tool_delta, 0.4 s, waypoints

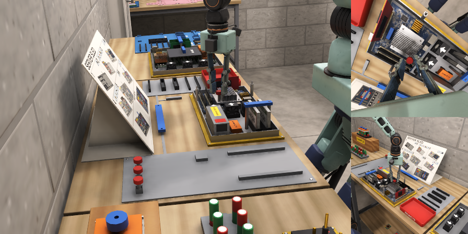R 114 436 1230, 0 100 0, 80 0 -60, 29. Base. Camera 511, -2 40 92, 100 6 0

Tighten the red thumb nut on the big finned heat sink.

R500500500500500392500
